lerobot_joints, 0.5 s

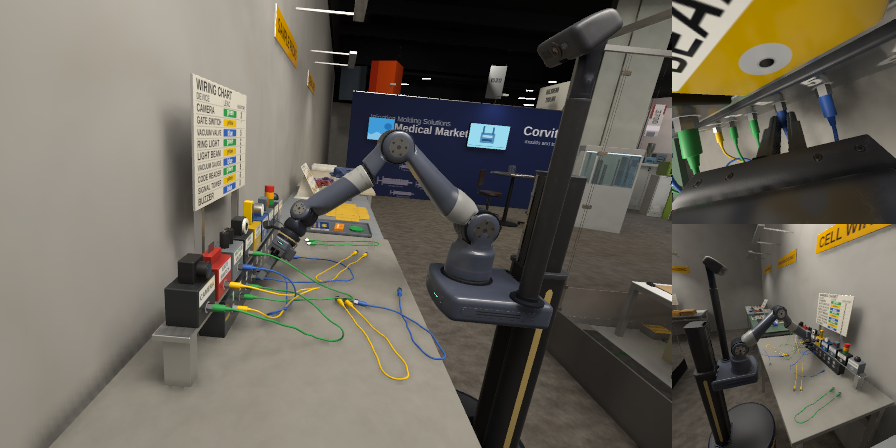R joints -4 58 69 45 30 -25, 706 126 52, 46 39 -80, 0 -90 -43, 12. Torso joints 530. Base. Camera 506 1039 474, 0 -97 -26, -100 -2 9
{"j1.pos": -4.1, "j2.pos": 57.8, "j3.pos": 68.5, "j4.pos": 44.9, "j5.pos": 30.0, "j6.pos": -24.6, "grip.pos": 11, "t1.pos": 530.0, "forward.pos": 0.0, "left.pos": 0.0, "turn_left.pos": 0.0}

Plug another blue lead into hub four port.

{"j1.pos": -4.2, "j2.pos": 57.7, "j3.pos": 68.6, "j4.pos": 44.6, "j5.pos": 30.0, "j6.pos": -24.4, "grip.pos": 22, "t1.pos": 530.0, "forward.pos": 0.2, "left.pos": 0.1, "turn_left.pos": 0.0}
